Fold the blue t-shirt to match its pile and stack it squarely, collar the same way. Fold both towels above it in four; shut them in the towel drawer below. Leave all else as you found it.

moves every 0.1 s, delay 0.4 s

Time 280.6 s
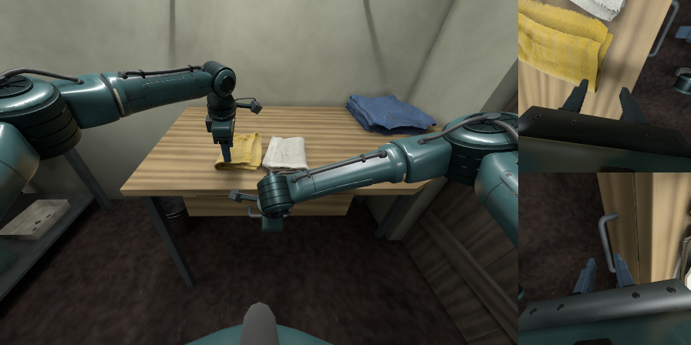C538 R507610343500587550499450587030e576534309 L477576375500598520501520402054e427523308 E500538

R501505503
R501505503
R501505503500500501500
R500505503
R500505503
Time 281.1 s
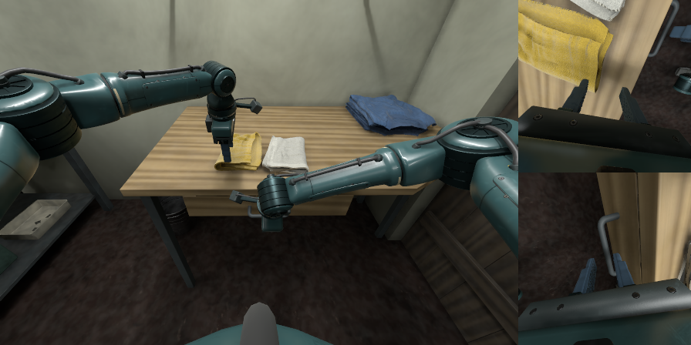C538 R507613345500587550499450587030e576536309 L477576375500598520501520402054e427523308 E500538

R500505503
R500505503
R501505503e496499501
R501505503e496500501
R500505503
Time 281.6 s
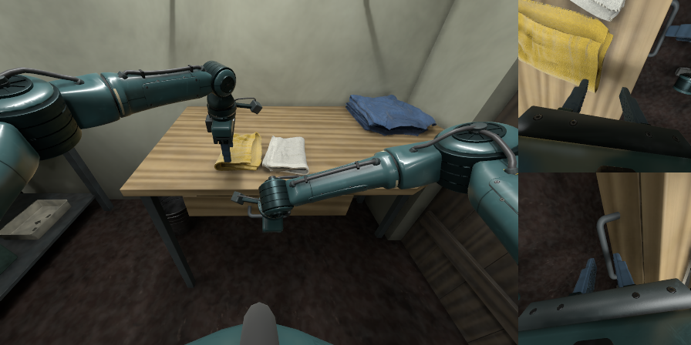C538 R507615347499587550500450587030e576538309 L477576375500598520501520402054e427523308 E500538

R500506502
R501505503
R501504503
R500505503
R500505503
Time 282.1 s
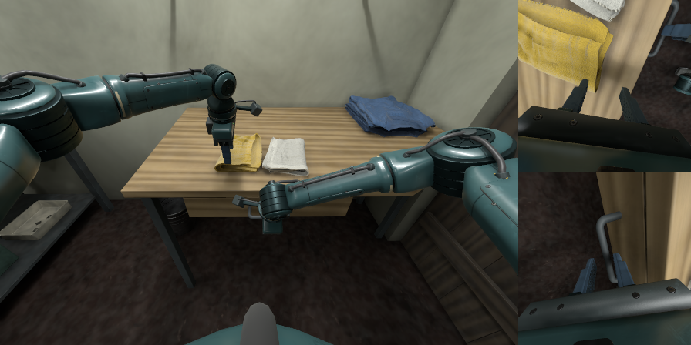C538 R508620348499587550500450587030e575540309 L477578375500598520501520402054e427523308 E500538

R500505503
R501505503
R500505503
R500505503
hold
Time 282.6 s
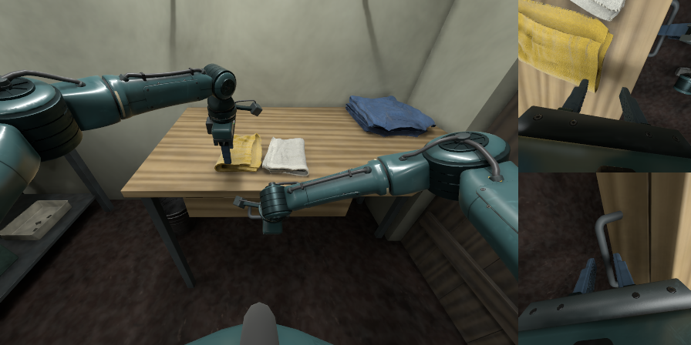C538 R508622350499587550500450587030e574542309 L477578375500598520501520402054e427523308 E500538

hold
hold
hold
R500500500500500500492
hold
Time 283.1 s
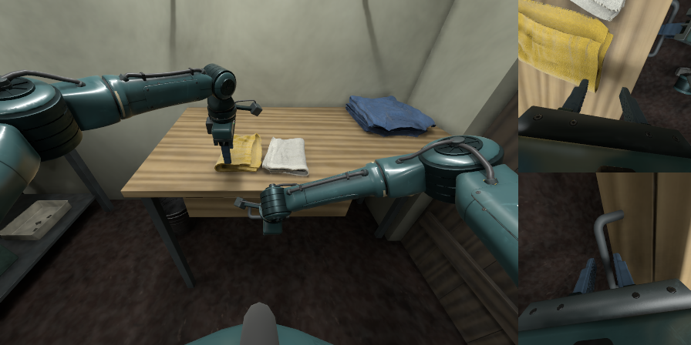C538 R508624351499587550500450587030e574543309 L477578375500598520501520402054e427523308 E500538

R500500500500500500492
R500500500500500500492
R500501499500500500492
R500501497500500500494
R500502496499500500495
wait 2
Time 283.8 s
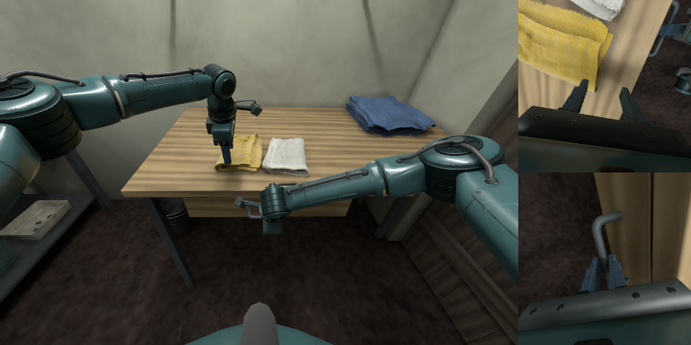C538 R508624352499586550500450586015e574543309 L477578375500598520501520402054e427523308 E500538

hold
R500502495
R500501493
R500500490
R500500487
R500500484
R500500482 L500499499
R501500479
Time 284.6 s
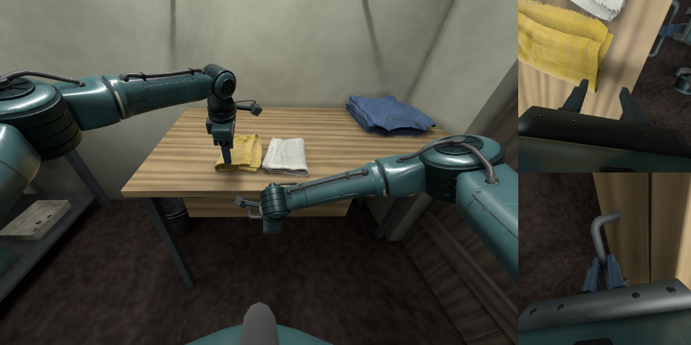C538 R508624352499586551499449586012e574543309 L477578375500598520501520402054e427523308 E500538

R501500477
R501500474
R501500472
R501500470
R501500470
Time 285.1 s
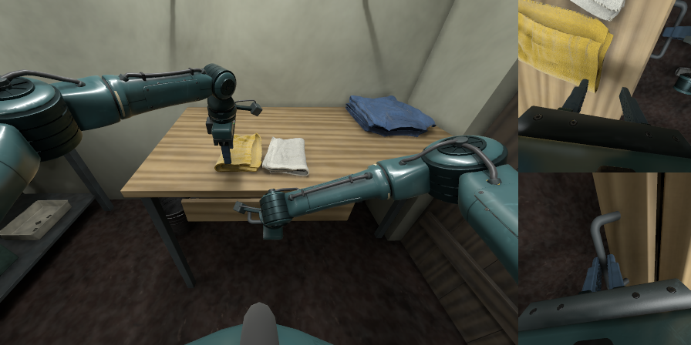C538 R508624346499586551499449586012e575543309 L477578375500598520501520402054e427523308 E500538

R501500470
R501500470
R501500469
R502500469
R502500469
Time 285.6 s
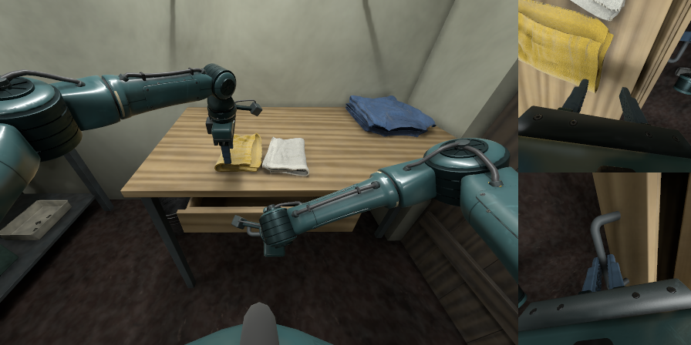C538 R508624335499586551499449586012e576544309 L477578375500598520501520402054e427523308 E500538

R502500470
R502500470
R502500469
R502500470
R502500472
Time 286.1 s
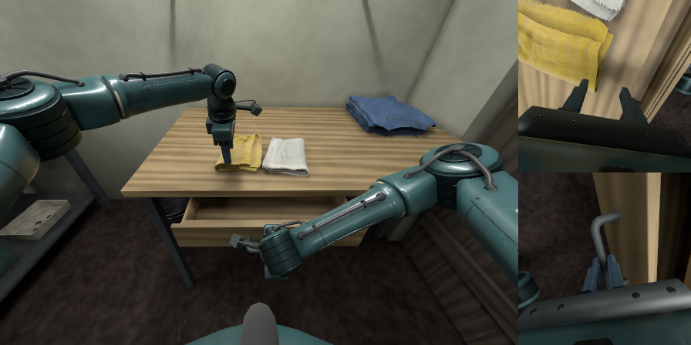C538 R508624323499586551499449586012e576546309 L477578375500598520501520402054e427523308 E500538

R502500475
R502500478
R502500482
R502500486
R502500489
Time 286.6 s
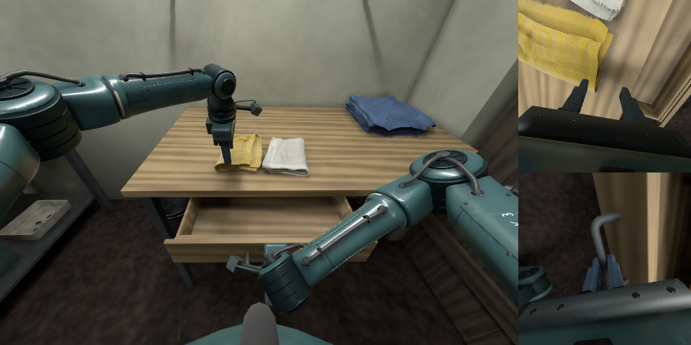C538 R508624311499586551499449586012e573549309 L477578375500598520501520402054e427523308 E500538

R502500491
hold
hold
hold
R502500491497500500500
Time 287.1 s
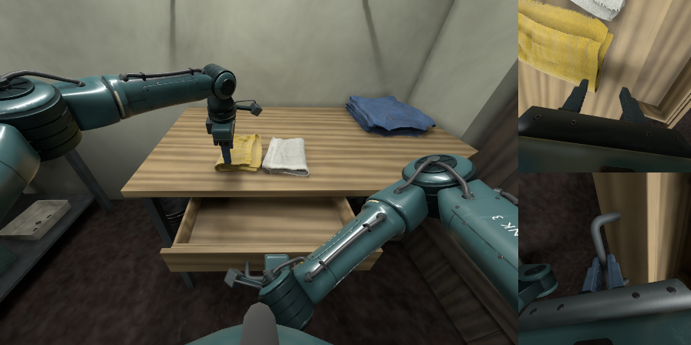C538 R508624305499586551499449586012e571551309 L477578375500598520501520402054e427523308 E500538

R502500488
R502500486496500500500
R502500486495501500500
R502500487495501500500
R502500487496500500500
R502500487496500500500
R502500486495501500500
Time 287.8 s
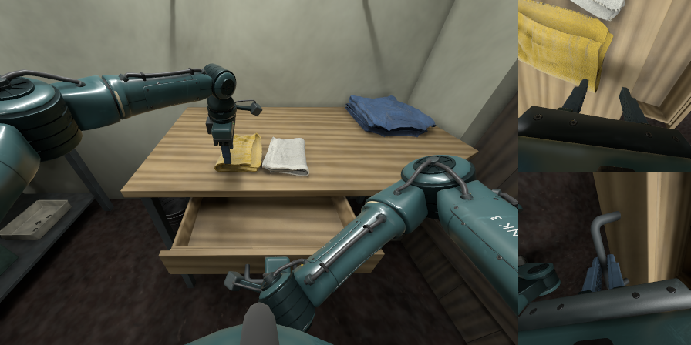C538 R508624303499587550499450587012e571552309 L477578375500598520501520402054e427523308 E500538

R502501486495501500500
R502501487495500500500
R502501487495500500500
R502501487495501500500
R502501486495501500500
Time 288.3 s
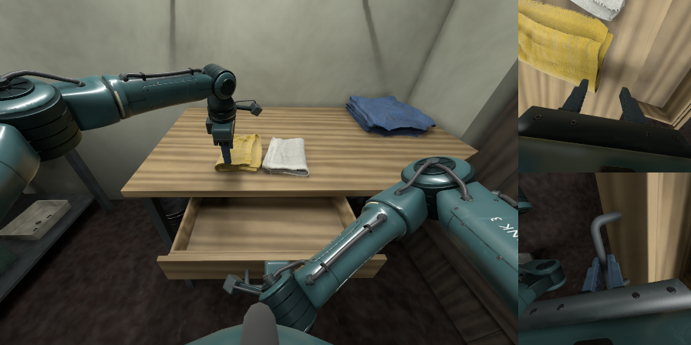C538 R508624300499589545499455589012e571552309 L477578375500598520501520402054e427523308 E500538

R502501486
R501501486495500500500
R501501487495500500500
R501501487495500500500
R501501486495501500500
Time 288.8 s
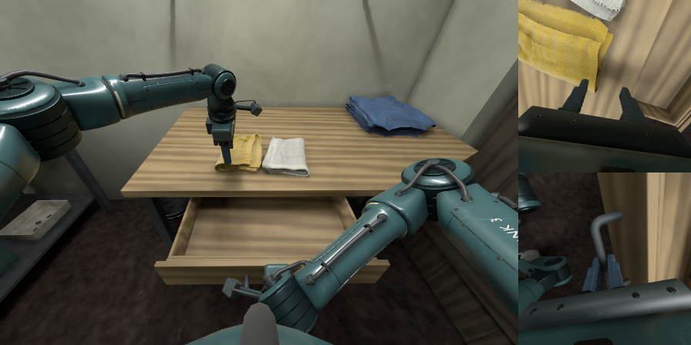C538 R508624297499591541499459591012e571553309 L477578375500598520501520402054e427523308 E500538

R501501486495501500500
R501501486495500500500
R501501486495500500500
R501501486495500500500
R501501487495500500500
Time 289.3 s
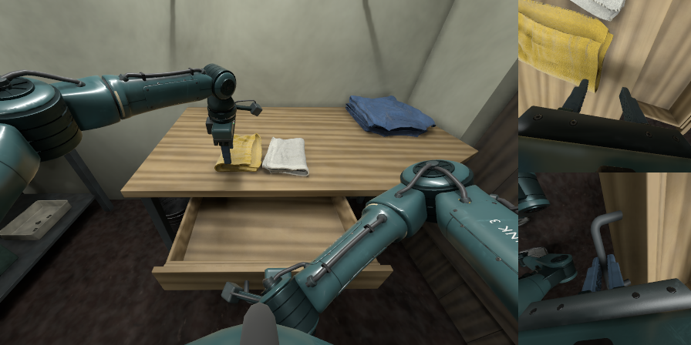C538 R508624293500593537499463593012e571554309 L477578375500598520501520402054e427523308 E500538

R501501487495500500500
R501501487495501500500
R501502486495501500500
R501502487495500500500
R501502487
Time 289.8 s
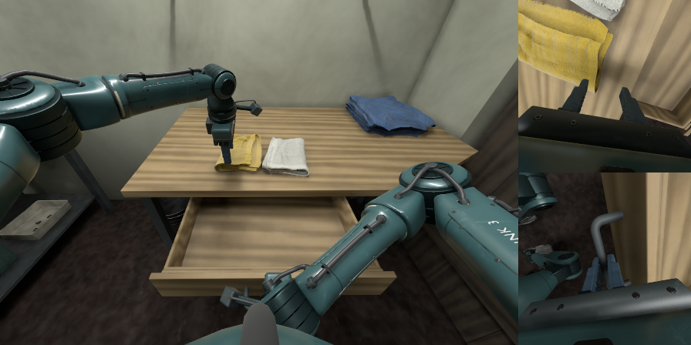C538 R508624290500595532499468595012e571555309 L477578375500598520501520402054e427523308 E500538

R501502487495500500500
R501502486e499500501
R501502486495500500500e499501500
R501502486495500500500
R501502487495500500500
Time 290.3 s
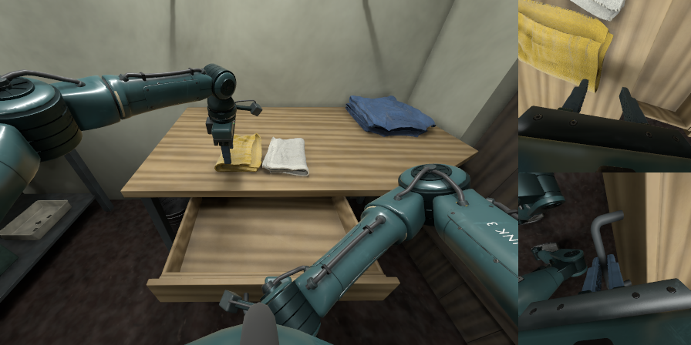C538 R508624286500596528499472596012e571556308 L477578375500598520501520402054e427523308 E500538

R501502487495500500500
R501502486495500500500
R501502486495500500500
R501502486495500500500
R501502487495500500500
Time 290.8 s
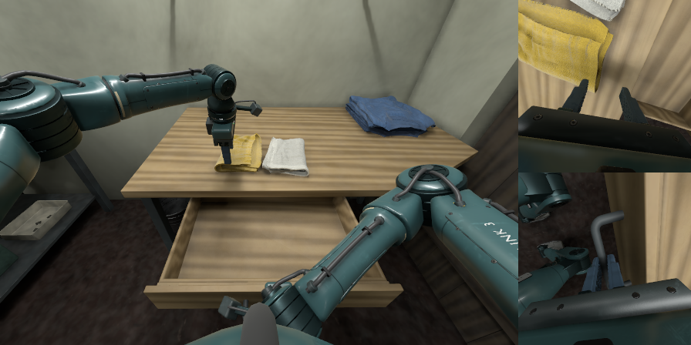C538 R508624283500597524499476597012e570556308 L477578375500598520501520402054e427523308 E500538

R501502487495500500500
R501502487495500500500
R501502486495500500500
R501502486495500500500
R501502487495500500500
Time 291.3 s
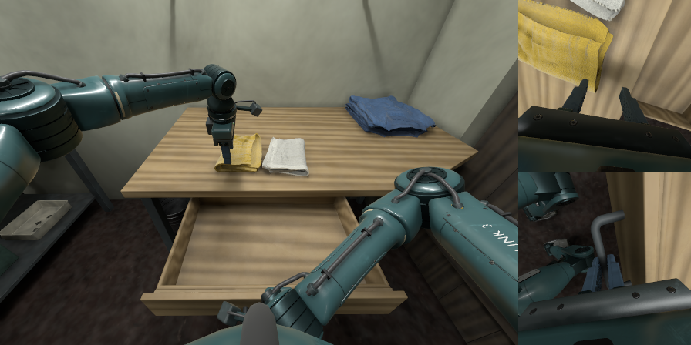C538 R508624279500598520499480598012e570557308 L477578375500598520501520402054e427523308 E500538

R501502487495500500500
R502503487495500500500
R502503486495500500500
R502503485
R500500499500500500500
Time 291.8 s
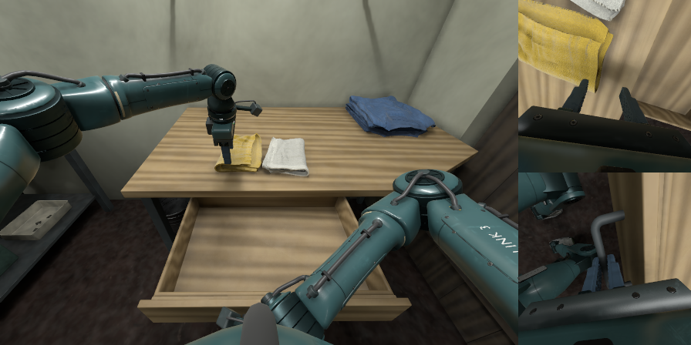C538 R508624276500599516499484599012e569558308 L477578375500598520501520402054e427523308 E500538

hold
hold
hold
hold
hold
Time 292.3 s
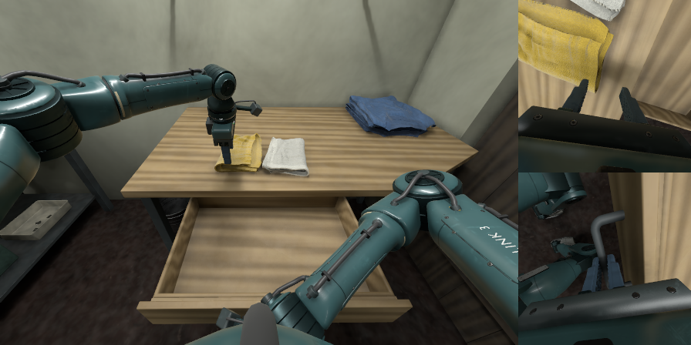C538 R508624276500599515499485599012e569558308 L477578375500598520501520402054e427523308 E500538

R500500499500500500510
hold
R500500500500500500513
R500500500
hold
R500493500
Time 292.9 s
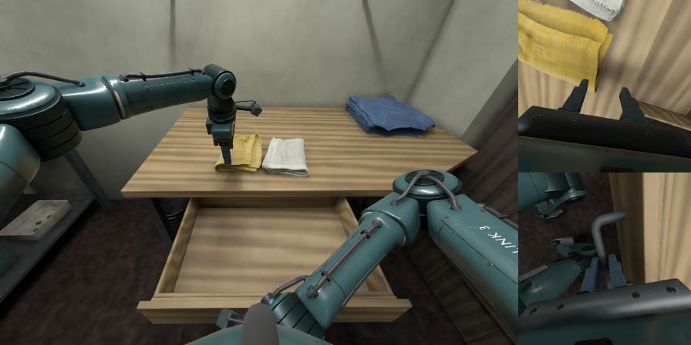C538 R508624276500599515499485599020e569558308 L477578375500598520501520402054e427523308 E500538

R500483500
R501475500
R501474500500500500503
R500481500
R500491501
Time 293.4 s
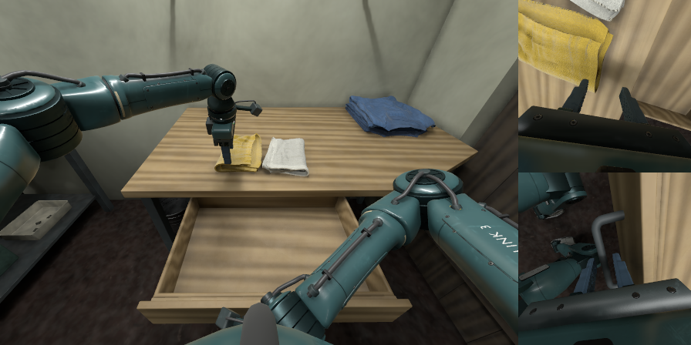C538 R508622275500599515499485599029e569558308 L477578375500598520501520402054e427523308 E500538

R500498500
hold
hold
hold
R502487512500501500500
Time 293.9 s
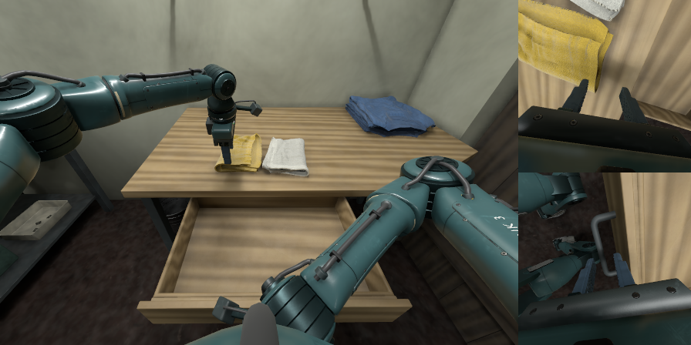C538 R508613276500599515499485599032e569552309 L477578375500598520501520402054e427523308 E500538

R503474524499501500504
R504467530499502500500
R504469531499502500504
R505477535
R506486539500501500500
R506491541501501500500
R506491542501501500503
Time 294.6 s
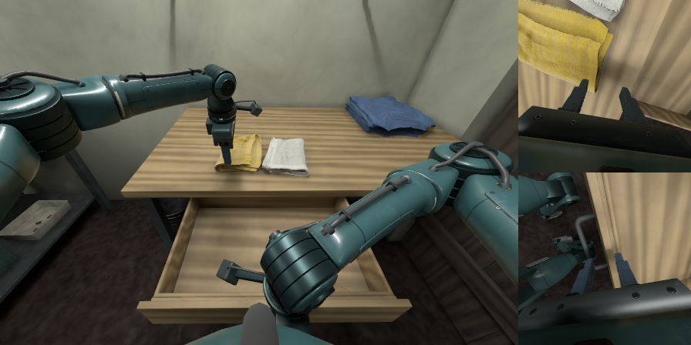C538 R509602285500599514501486599037e576545309 L477578375500598520501520402054e427523308 E500538

R506491542501501500500
R506491541501501500500
R506491541501501500500
R506491541501502500503
R506491542
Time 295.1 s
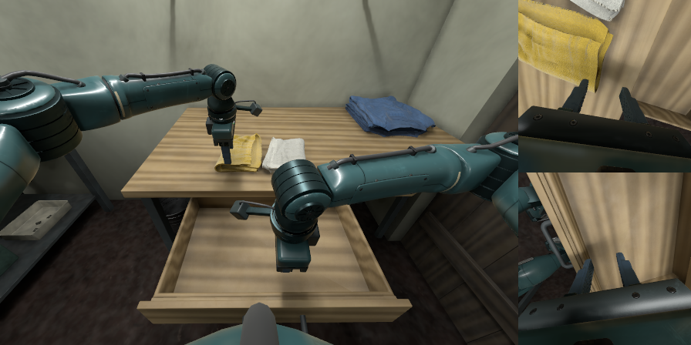C538 R513595306500599514503486599040e586540306 L477578375500598520501520402054e427523308 E500538

R506490541501501500500
R506490541502501500500
R506491541502501499503
R506491542501501499500
R506491542501502500500
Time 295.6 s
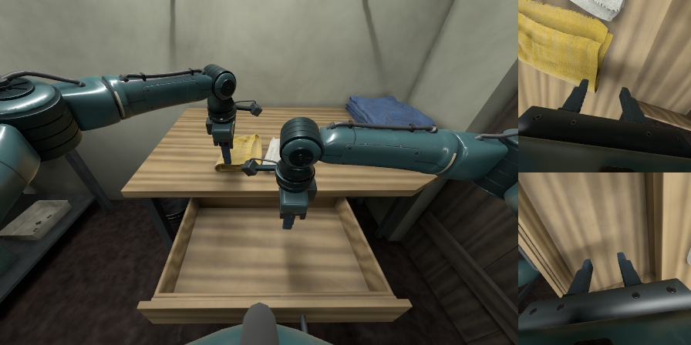C538 R516590328500599515505485599043e589538304 L477578375500598520501520402054e427523308 E500538

R506490541
R506491540501501500500 L500501501
R504497534501501500500 L502505505
R502503529 L503509509499500500497
R501506526 L505512510
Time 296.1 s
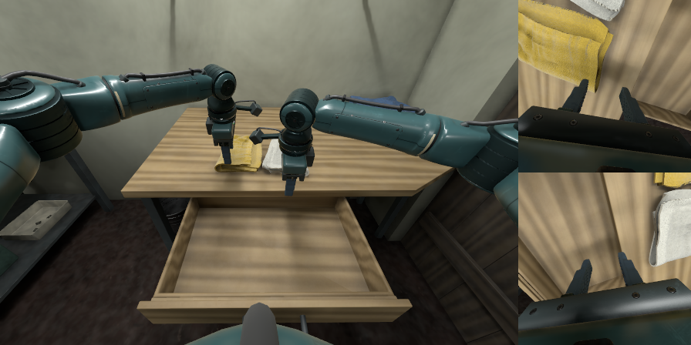C538 R520585350501599516507484598046e585536306 L477578375500598520501520402054e427523308 E500538

R500506525 L504511511499500500500
R501506525501501500500 L504511511499500500500
R501506525 L504512511499500500496
R501506525500501500500 L504512511
R500505524 L504511510499500500500
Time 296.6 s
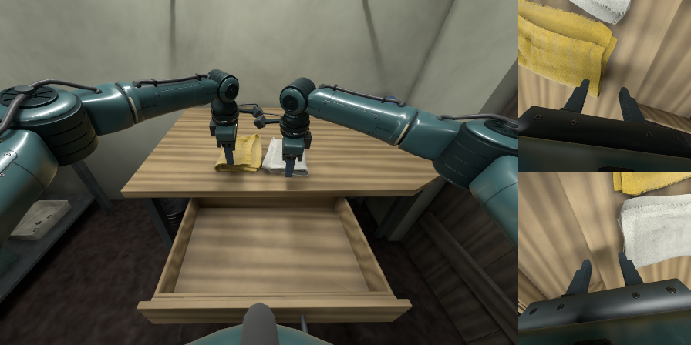C538 R521585366501599517508483598046e578537308 L479582379500598519501519402051e430526310 E500538

R500503515 L503506507
R500501505 L501503502
hold
hold
R502506502 L499505502
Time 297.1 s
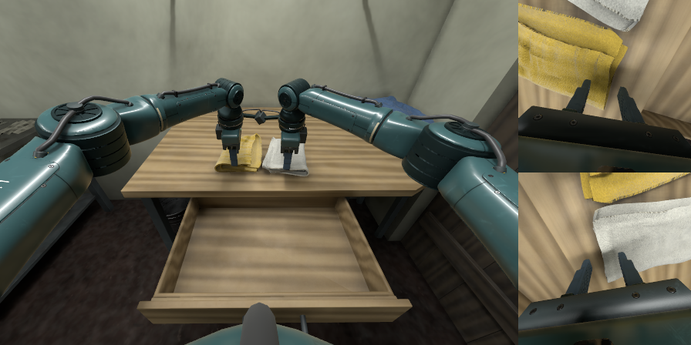C538 R522588379502599516510483598046e568538311 L481587384500599517501517401047e440532311 E500538

R504511504 L499510503
R505514505 L500513503
R505514504 L500513503
R504514504 L499513502
R504513504501500500500 L498512502
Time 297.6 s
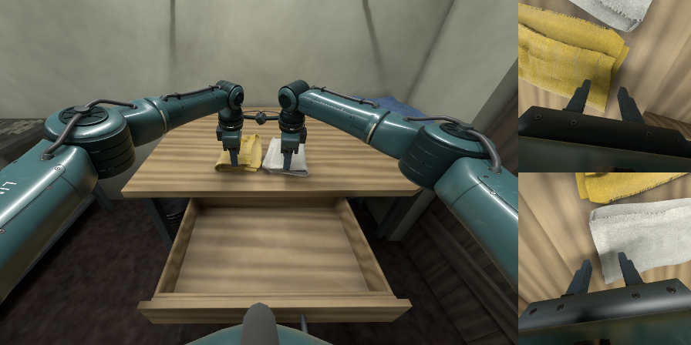C538 R523590380502599517510483598046e566539311 L480589385500598517501517402047e441533311 E500538

R503508503 L498508502
R502503501
R500500500
hold
hold
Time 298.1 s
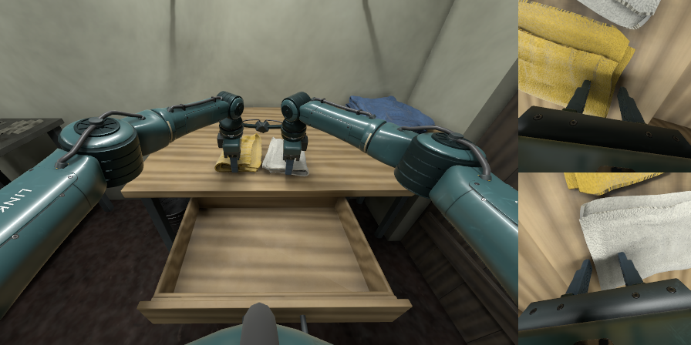C538 R525597382502598517510482598046e566543311 L480595386500599517501517402047e443537312 E500538

hold
L500501500
R500502500 L500502500
R500503500 L500504500
R500504500 L500504500
R500504500 L500504500
R500505500
L500504500
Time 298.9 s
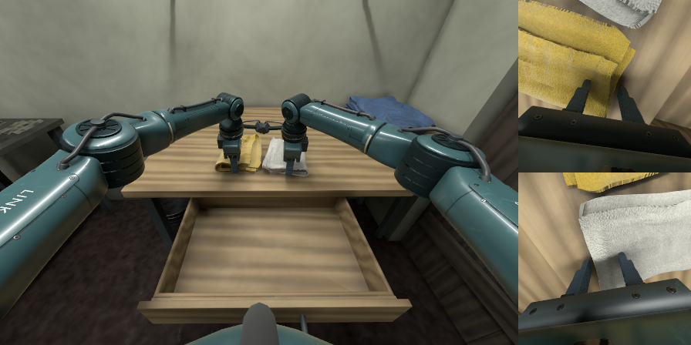C538 R525597382502598518510482598046e567543311 L480596387500598518501518402047e443538312 E500538

R500503500
R500503500 L500504500
hold
R500504500 L500505500
hold
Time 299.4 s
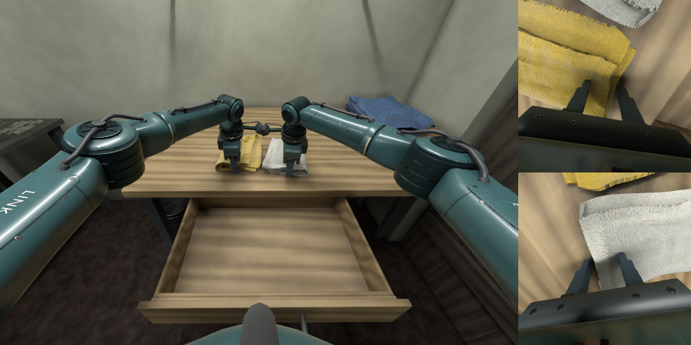C538 R525598382502598518510482598046e567544311 L480597387500598518501518402047e443538312 E500538

hold
R500504500
hold
L500505500
R500504500
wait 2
R500505500 L500505500500501500500
L500505500502501500500
L500506500503500500500
R500505500500500500500 L500506500503500500500
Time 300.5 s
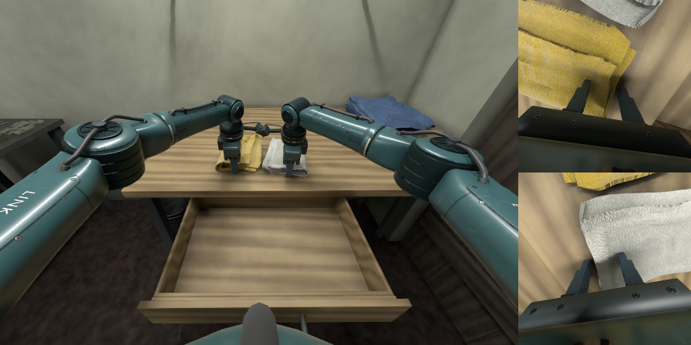C538 R525599382502598519510481598046e567544311 L480597387500598518501518402047e443538312 E500538

R500505501501500500496 L500505501503500500496
R500505502501500499500 L500506501503500500500
R500505501501500499496 L500506502502500500493
R500504502 L500505503502500500500
R500505502501500500496 L500505504502500500495
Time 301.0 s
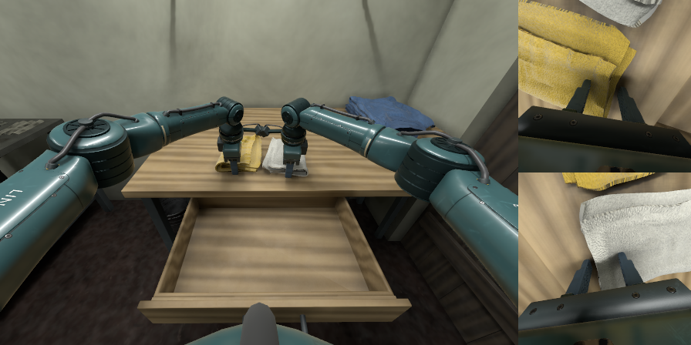C538 R525599382502598520510480598045e567544311 L480597387500597524501524403047e439537312 E500538

R500505502501500500500 L500505504503500500500
R500505501501500500496 L500504503503500500496
R500505502501500500500 L500505504503500500500
R500505502502500500495 L500505504503500500496
R500505503503500500500 L500505504504500501500
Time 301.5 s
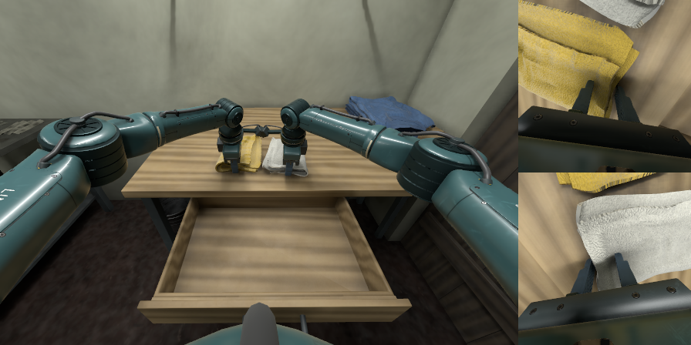C538 R525599384503597524510476597036e568544311 L480597388500596528501528404037e436537312 E500538

R501505503503499500495 L500504504504500501494
R501505503503500500500 L500505504504500500500
R501505502503500499495 L500505503505500500497
R501505503504500499500 L499505504505500500500
R500505503504500499494 L499505504506500500495
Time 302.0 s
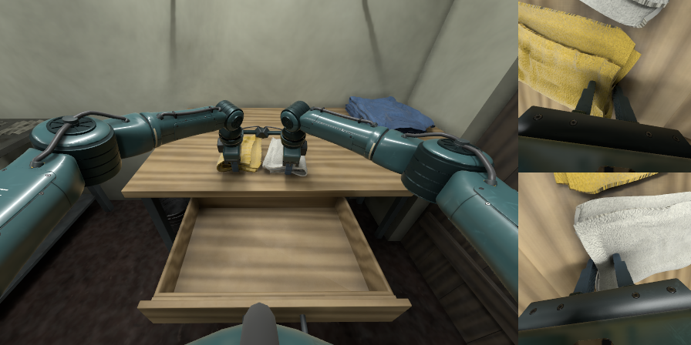C538 R525599385503596529509471595027e570545311 L480597389500594534500534406027e434536312 E500538

R501505503505500500500 L499505504506500500500
R501505502505500500495 L500505503506500500496
R501505503505500499500 L500505504505499500500
R501505503504500499492 L500504503503499500491
R501504503501500500492 L500504503501500500491
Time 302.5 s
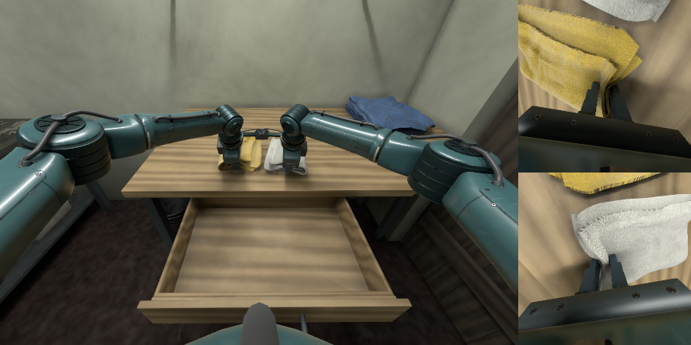C538 R525599386504593537509463593018e572545310 L480597390500590543500543410021e431536311 E500538

R501505502499500500494 L500505502500500501494
R501505502499500500495 L499506502499500501494
R501506501499500500495 L499506501499500500495
R501505501499500500495 L500506501499500500495
R501505501499500500495 L500506501499500500495
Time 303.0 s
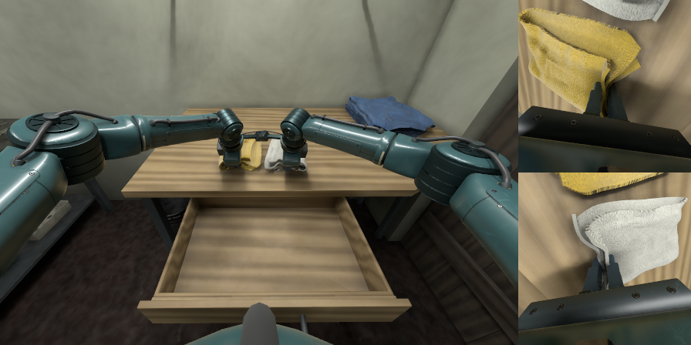C538 R525598387504590543509456590010e575545310 L480596391500587549501549413010e429535311 E500538

hold
hold
hold
hold
R500502500 L499502500498500501500
R500498500 L499499499
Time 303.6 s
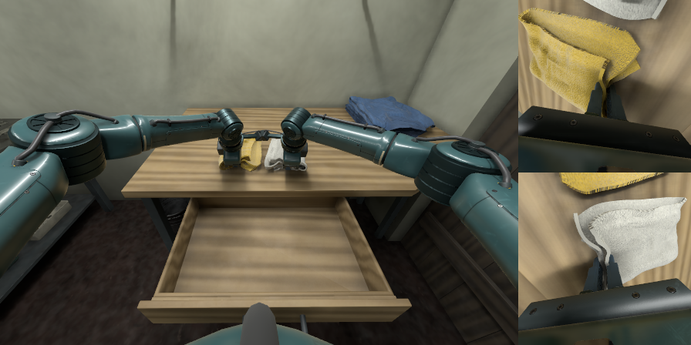C538 R525598387504590543508457590009e575545310 L480596391500587549501549413009e429535311 E500538

R500495499500501499500 L500496499498500501500
R500492499 L500493499498500500500
R501485498499500500500 L501486497497500500500
R501478497498499501500 L500479496497500500500
R502474496498499500500 L500475496497500500500
R501475496498499500500 L499474495497500500500
R502475497497500500500 L499475495496500500500
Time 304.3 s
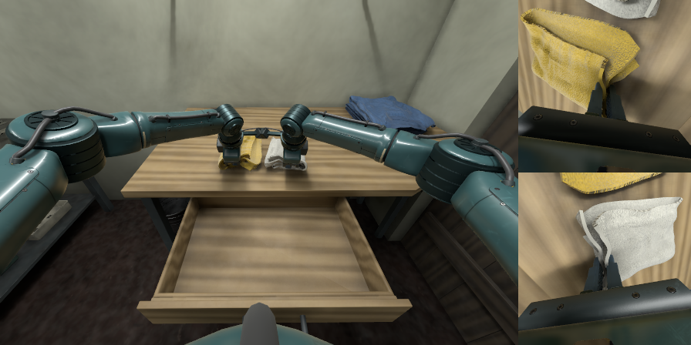C538 R526596386505590543509456590008e575544309 L480594390500588547500547412008e430534310 E500538

R502477497497500500500 L499476496497500500500
R501485498 L500485497
L500495499
hold
hold
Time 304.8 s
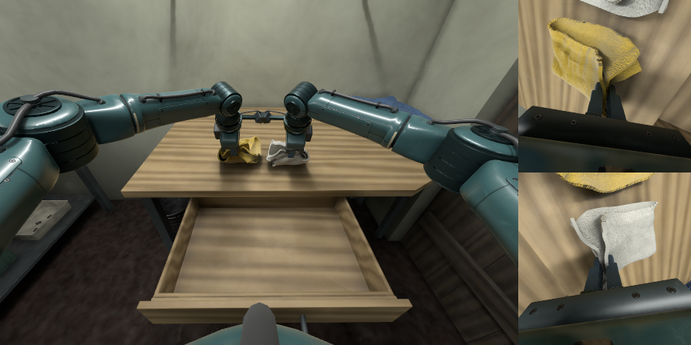C538 R526583384504592539508460591008e576538309 L480582388499591541500541409008e429528310 E500538

hold
hold
hold
hold
hold
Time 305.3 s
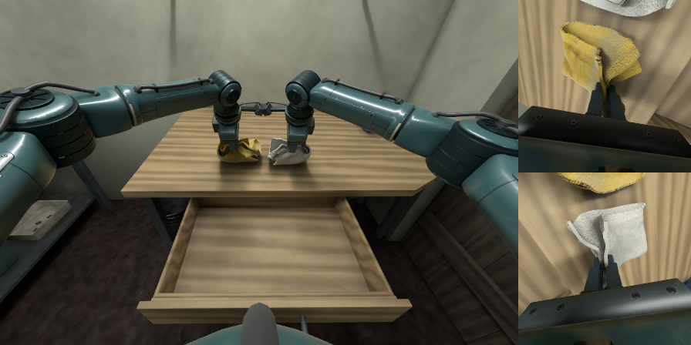C538 R527580384504592538508462592008e576536309 L479578387499592540500540408008e429527309 E500538

R501488496499499500500 L500488494498500500500
R502476493497498500500 L499475489496500500500
R502468490497498500500 L498468486495500500500
R502469490496498500500 L498470487495499500500
R502470491496498500500 L499471487495499499500
R502471491496498501500 L499471487495500499500
R503476489497498500500 L498476486495500500500
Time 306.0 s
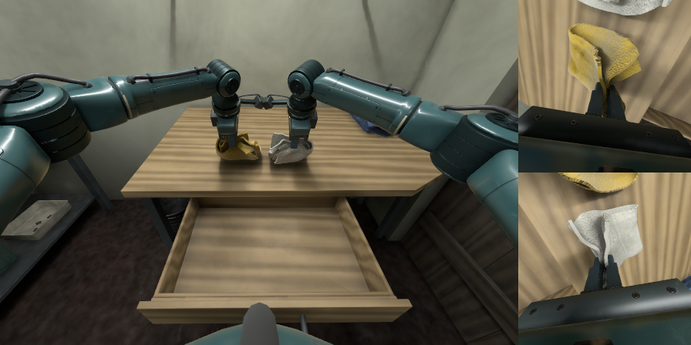C538 R527573382503593536506464593008e576534309 L479572384499593537500537407008e429524309 E500538

R503481487497498500500 L499481486496500500500
R503484487497499500500 L499484486497500500500
R503485486496499500500 L498484486497500500500
R503484486496498500500 L499484486496500500500
R503485486497498500500 L499485486496500500500
